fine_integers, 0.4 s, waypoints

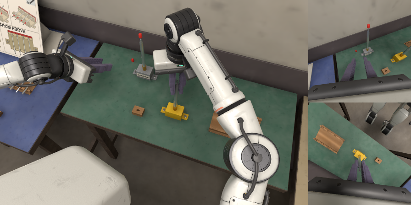R 558 -46 173, 0 0 -100, -39 92 0, 14. L 586 215 173, 67 -22 -71, -31 -95 0, 32. Camera 174 -123 797, 45 18 -87, 31 -95 -4
55828,-4620,17256,6276,-30740,3,1373,58576,21489,17302,27624,-4378,11454,3190

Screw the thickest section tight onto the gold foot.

55843,-4610,17264,5672,-30857,2,858,58556,21504,17288,27623,-4378,11455,3190
